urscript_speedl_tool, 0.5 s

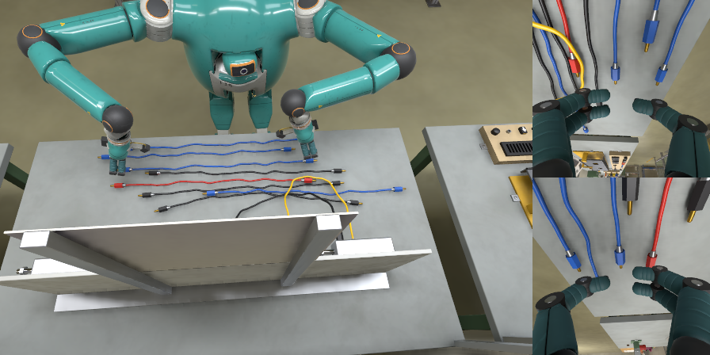R -439 873 469, -34 94 -3, 6 -1 -100, 27, tips 0 -22 129, 12 22 130, -12 22 130. L 174 851 527, 34 94 2, -6 0 100, 27, tips 0 23 129, 12 -22 130, -12 -22 131. Base. Camera 931, 3 90 44, 100 -3 0

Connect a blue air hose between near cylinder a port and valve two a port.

speedl(in_tool([0.000, 0.000, 0.000, 0.00, 0.00, 0.00]), a=5) # right
rq_move(201) # right
set_thumb([0.000, 0.000, 0.000]) # right
set_index([0.000, 0.000, 0.000]) # right
set_middle([0.000, 0.000, 0.000]) # right
speedl(in_tool([0.011, -0.018, 0.034, -0.01, 0.00, -0.02]), a=5) # left
rq_move(200) # left
set_thumb([0.000, 0.000, 0.000]) # left
set_index([0.000, 0.000, 0.000]) # left
set_middle([0.000, 0.000, 0.000]) # left
set_base([0.000, 0.000, 0.000])
